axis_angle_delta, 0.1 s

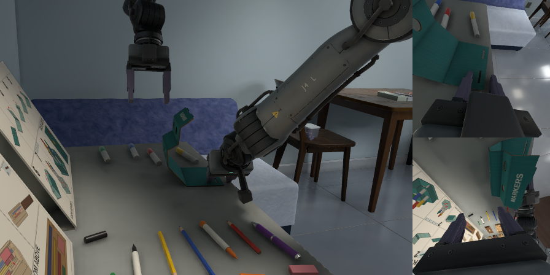R 171 -152 210, 13 43 -89, -96 29 0, 72. L 13 -67 20, -21 -75 -63, -96 28 -2, 40. Base. Camera 483 683 362, -48 -84 -26, -88 48 6

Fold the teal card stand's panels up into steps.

right position: 0.0 0.0 0.0
left position: -0.1 0.3 0.1; rotation: 0.81 0.55 -0.18 1.3
base: 0.0 0.0 0.0
